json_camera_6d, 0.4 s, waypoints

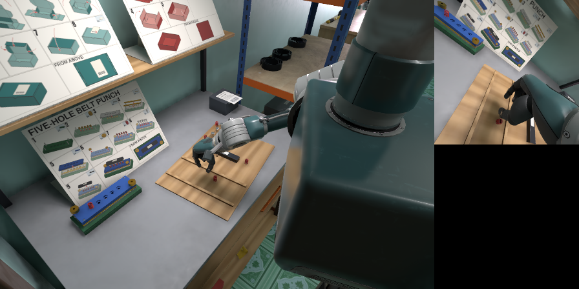R -47 79 883, -4 76 65, -79 -43 44, 13, tips 15 27 124, 15 66 125, 7 43 74, -10 40 66, -21 39 59. Base. Camera 736, 3 -75 -66
{"arm": {"position": [-0.047, 0.079, 0.883], "rotation": [-0.614, 0.497, -0.613, -0.788, -0.427, 0.442], "gripper": 0.013, "thumb": [0.015, 0.027, 0.124], "index": [0.015, 0.066, 0.125], "middle": [0.007, 0.043, 0.074], "ring": [-0.010, 0.040, 0.066], "little": [-0.021, 0.039, 0.059]}, "base": [0.000, 0.000, 0.000]}

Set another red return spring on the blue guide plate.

{"arm": {"position": [-0.005, 0.094, 0.916], "rotation": [-0.615, 0.499, -0.610, -0.787, -0.426, 0.446], "gripper": 0.013, "thumb": [0.015, 0.027, 0.124], "index": [0.015, 0.066, 0.125], "middle": [0.007, 0.043, 0.074], "ring": [-0.010, 0.040, 0.066], "little": [-0.021, 0.039, 0.059]}, "base": [0.000, 0.000, 0.000]}
